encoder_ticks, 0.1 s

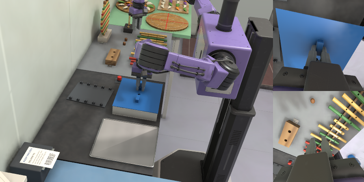R joints 153 82 31 107 61 112 -145, 439 -440 163, 0 0 -100, -77 -64 0, 18. L joints 110 22 64 117 -59 -78 17, 370 24 63, 0 0 -100, -100 7 0, 15. Torso joints 685. Base. Camera 353 1285 926, 2 -82 -57, -99 -9 9
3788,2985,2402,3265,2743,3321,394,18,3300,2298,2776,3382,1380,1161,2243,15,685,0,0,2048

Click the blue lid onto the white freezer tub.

3783,2978,2403,3259,2750,3316,394,18,3283,2292,2766,3374,1360,1174,2239,0,685,0,0,2048
